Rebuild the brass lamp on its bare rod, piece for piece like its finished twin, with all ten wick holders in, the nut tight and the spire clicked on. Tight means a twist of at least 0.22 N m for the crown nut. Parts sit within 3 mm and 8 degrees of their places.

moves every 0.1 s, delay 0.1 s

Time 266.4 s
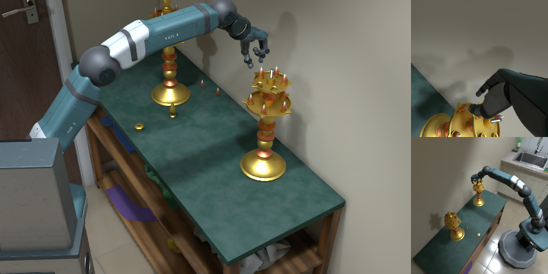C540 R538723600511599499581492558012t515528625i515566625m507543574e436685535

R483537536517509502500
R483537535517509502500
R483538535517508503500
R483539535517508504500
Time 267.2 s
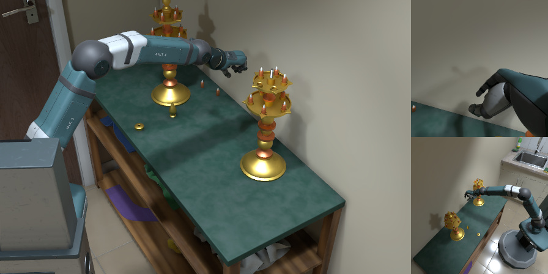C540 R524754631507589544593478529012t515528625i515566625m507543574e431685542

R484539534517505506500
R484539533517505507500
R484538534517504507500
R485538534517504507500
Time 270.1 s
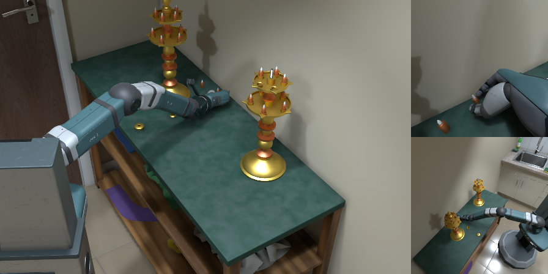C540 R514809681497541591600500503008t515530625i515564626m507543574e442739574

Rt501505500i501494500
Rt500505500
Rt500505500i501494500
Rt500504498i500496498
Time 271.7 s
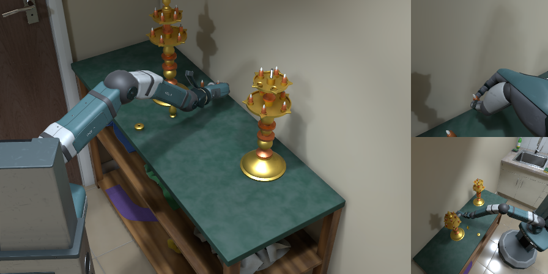C540 R513795675499541591600500502000t515536624i516558625m507544566e441727571

R496459462500503500500
R497460462499503500500m500501498
R498461462499503501500
R499461462500504501500
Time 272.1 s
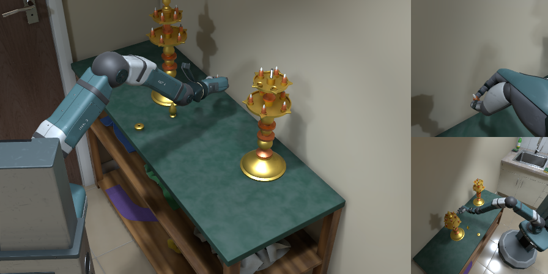C540 R512778659503541591600500497000t515536624i516558625m507544563e437705561

R500460461500504500500
R502460461500504500500
R503460462500504500500
R504460462499505500500
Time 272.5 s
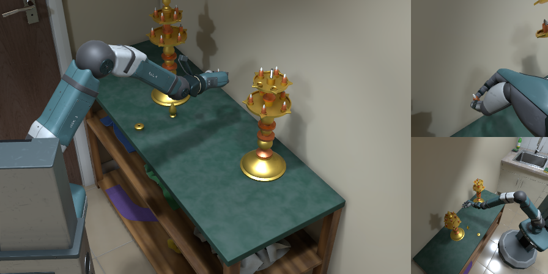C540 R512761642509540591600500491000t515536624i516558625m507545563e431690549

R505460462499505500500
R506461461500506500500
R508462460500506500500
R509462460500506500500
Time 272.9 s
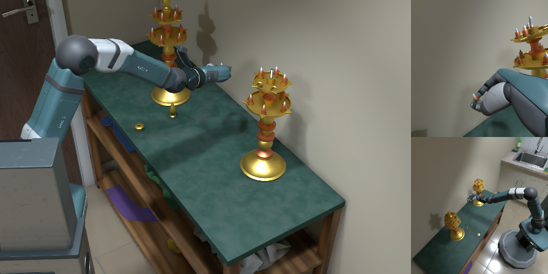C540 R515745626516540590599500483000t515536624i516558625m507545563e423679536

R511463460500507500500
R513465459499507501500
R516467458499508500500
R519470457500508500500
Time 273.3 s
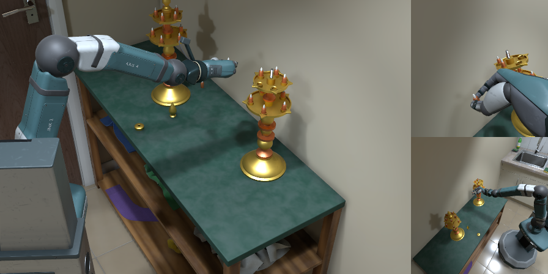C540 R519731611523541588597500475000t515536624i516558625m507545563e415672525

R522475457500509500500
R526479457500509500500
R529483456500509500500
R529491460500509500500
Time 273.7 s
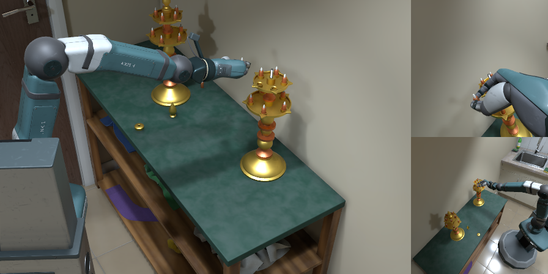C540 R529719591535541584592500462000t515536624i516558625m507545563e411670518

R526498466500507500500
R519505475500505500500
R512509484500503500500
R506509491
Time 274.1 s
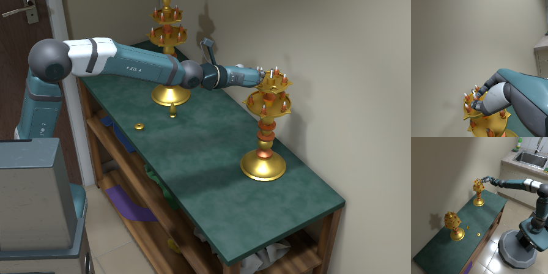C540 R539719579543541581588500453000t515536624i516558625m507545563e413670517

R503506496500501500500
R502503498
R501502499
hold
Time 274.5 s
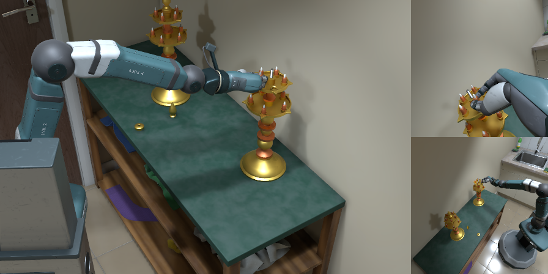C540 R540721577544541580588500452000t515536624i516558625m507545563e415671517

hold
hold
R500503501
R500505501
R500506501
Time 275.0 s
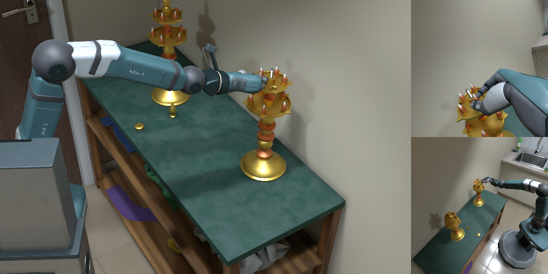C540 R540722577544541580588500452000t515536624i516558625m507545563e415671517

R500504500
R499504500
R500503500
R500503500
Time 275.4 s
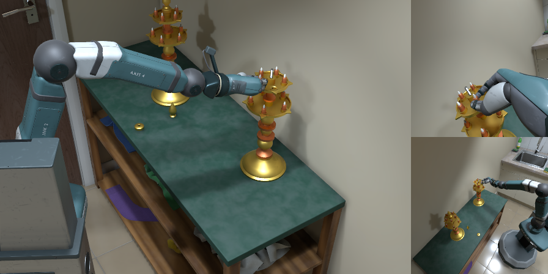C540 R540725577544541580588500452000t515536624i516558625m507545563e416671517

hold
hold
R500499500
hold
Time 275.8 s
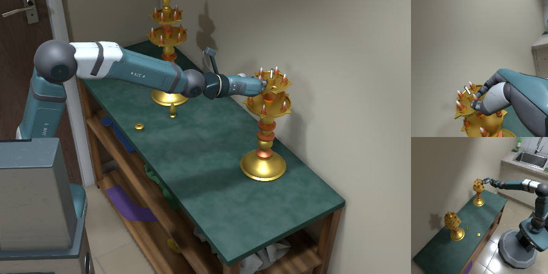C540 R540725577544541580588500452000t515536624i516558625m507545563e416671518

R500502500
R500504500
hold
hold
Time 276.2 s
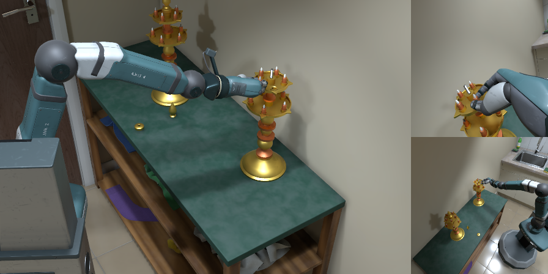C540 R540726577544541580588500452000t515536624i516558625m507545563e417671518

hold
hold
Rt502511497i502489496
Rt501504499i501496499
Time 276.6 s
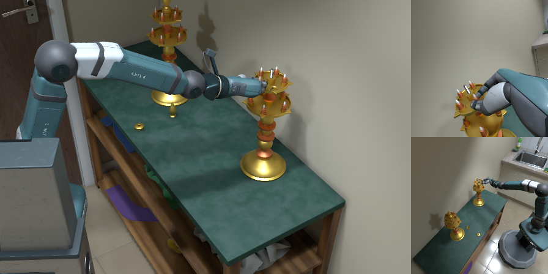C540 R540726577544541580588500452000t515536624i516558625m507545563e417671518

Rt500499500i500501500
Rt500497500i500503500
Rt500495500i499505500
Rt500493500i499507500m500499505
